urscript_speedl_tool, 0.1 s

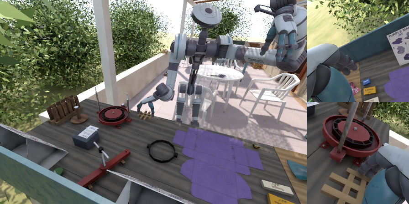R -38 661 970, -4 99 -14, -94 1 34, 108, tips 22 -5 153, 29 123 155, 5 124 154. L 549 109 668, 0 100 0, 13 0 99, 119, tips 21 14 152, 30 -130 154, 6 -130 154. Base. Camera 743, 2 49 87, 100 -4 0

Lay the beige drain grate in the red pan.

speedl(in_tool([-0.017, 0.213, -0.092, -0.03, 0.03, 0.08]), a=5) # right
rq_move(54) # right
set_thumb([0.000, 0.000, 0.000]) # right
set_index([0.000, 0.000, 0.000]) # right
set_middle([0.000, 0.000, 0.000]) # right
speedl(in_tool([0.000, 0.000, 0.000, 0.00, 0.00, 0.00]), a=5) # left
rq_move(0) # left
set_thumb([0.000, 0.000, 0.000]) # left
set_index([0.000, 0.000, 0.000]) # left
set_middle([0.000, 0.000, 0.000]) # left
set_base([0.000, 0.000, 0.00])
